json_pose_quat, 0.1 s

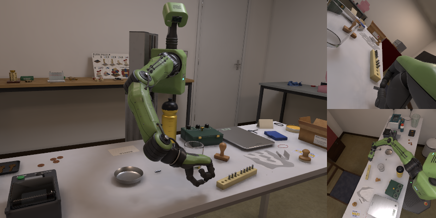R 347 -613 773, 40 8 -91, 69 62 36, 0, tips 18 37 106, 19 53 108, 7 44 66, -10 42 58. Base. Camera 403 -1352 1196, -27 93 -24, 96 28 4
{"arm": {"position": [0.347, -0.613, 0.773], "rotation": [0.171, 0.416, 0.885, 0.123], "gripper": 0.000, "thumb": [0.018, 0.037, 0.106], "index": [0.019, 0.053, 0.108], "middle": [0.007, 0.044, 0.066], "ring": [-0.010, 0.042, 0.058]}, "base": [0.000, 0.000, 0.000]}

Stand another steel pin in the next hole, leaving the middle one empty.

{"arm": {"position": [0.360, -0.605, 0.778], "rotation": [0.249, 0.332, 0.904, 0.104], "thumb": [0.018, 0.040, 0.105], "index": [0.019, 0.050, 0.106], "middle": [0.007, 0.044, 0.067], "ring": [-0.010, 0.042, 0.060]}}
